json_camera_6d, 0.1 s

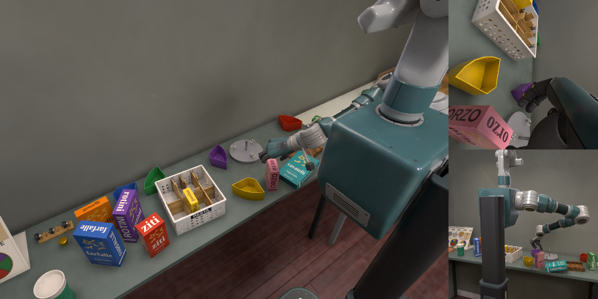R 200 39 1114, -2 34 94, -100 4 -4, 57, tips 15 11 124, 24 82 125, 7 83 125, -10 40 66, -21 39 59. Base. Camera 921, -1 -76 -65
{"arm": {"position": [0.200, 0.039, 1.114], "rotation": [0.053, 0.939, -0.340, -0.998, 0.041, -0.040], "gripper": 0.057, "thumb": [0.015, 0.011, 0.124], "index": [0.024, 0.082, 0.125], "middle": [0.007, 0.083, 0.125], "ring": [-0.010, 0.040, 0.066], "little": [-0.021, 0.039, 0.059]}, "base": [0.000, 0.000, 0.000]}

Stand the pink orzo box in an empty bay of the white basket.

{"arm": {"position": [0.207, 0.039, 1.120], "rotation": [0.043, 0.940, -0.338, -0.999, 0.034, -0.034], "gripper": 0.056, "thumb": [0.015, 0.011, 0.124], "index": [0.024, 0.083, 0.125], "middle": [0.007, 0.083, 0.125], "ring": [-0.010, 0.040, 0.066], "little": [-0.021, 0.039, 0.059]}, "base": [0.000, 0.000, 0.000]}
